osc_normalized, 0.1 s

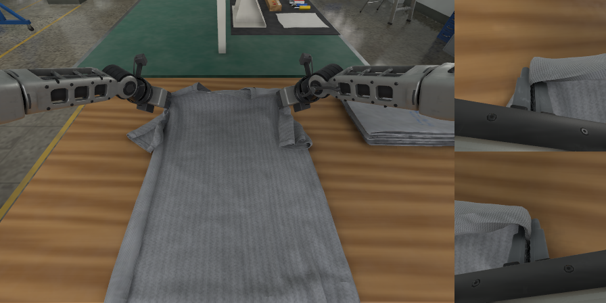R 702 -176 42, 64 24 -73, 35 -94 0, 3. L 699 198 41, 64 -23 -73, -34 -94 0, 3. Base. Head 0 48. Camera 119 0 454, 67 0 -74, 0 -100 0

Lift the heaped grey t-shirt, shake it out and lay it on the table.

[0.019, 0.001, -0.033, 0.000, 0.000, 0.000, 0.96, 0.024, -0.001, -0.037, 0.000, 0.000, 0.000, 0.99, 0.000, 0.000, 0.000, 0.000, 0.000]
